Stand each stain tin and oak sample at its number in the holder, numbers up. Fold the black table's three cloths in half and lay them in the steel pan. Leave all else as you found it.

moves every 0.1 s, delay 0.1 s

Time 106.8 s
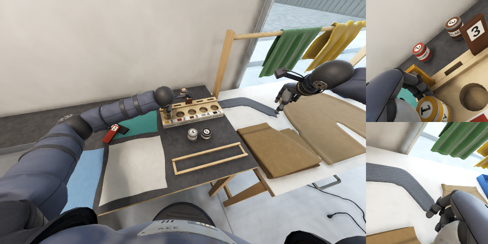C550 R603590351499600500543500590038t515510624i515583626m506544574r490540566l478539560e632534258 L479616368498600505526505404039t515483624i524429625m506429625r490457556l478458551e411580313 E505550

L500504500
L500504500
L500503500
hold
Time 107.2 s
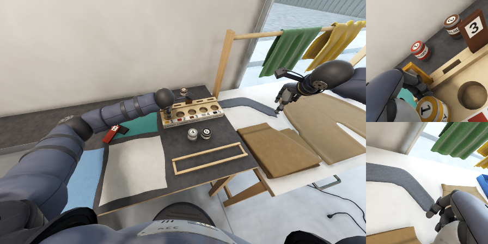C550 R603590351499600500543500590038t515510624i515583626m506544574r490540566l478539560e632534258 L479617368498600505526506404039t515483624i524429625m506429625r490457556l478458551e411581313 E505550

hold
Lt501488498i499505499m500507498
L500501500t499500500i500501500m500501500
Lt500501500i500498500m500499500
Lt500502500i500497500m500497500
Lt500503500i500496500m500496500
Lt500507500i500491500m500490500r500501502l500501501
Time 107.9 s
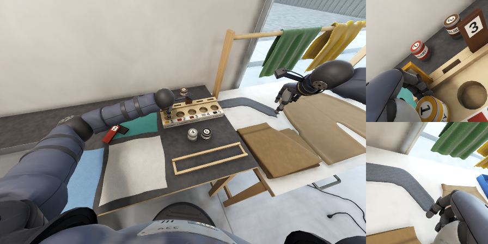C550 R603590351499600500543500590038t515510624i515583626m506544574r490540566l478539560e632534258 L479618368498600505526505404045t515486625i524426625m506426625r490457556l478458551e411581313 E505550

Lt500505500m500492500r500504504l501503503
Lt500501500r500501505l500501504
Lr500501503l501502504
Lr500500506l501501506
